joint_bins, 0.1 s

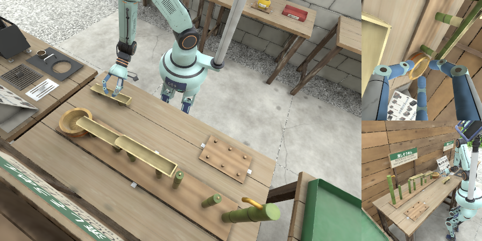R joints 51 26 141 -56 -50 21, 361 -252 168, 77 -4 -64, 62 -18 76, 34, tips 0 -25 147, 22 12 146, -21 12 146. Torso joints 277. Base. Camera 828 215 891, -53 -9 -84, -34 94 11

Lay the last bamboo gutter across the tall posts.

141 138 125 118 123 122 61 128 128 128 128 128 128 128 128 128 128 128 128 128
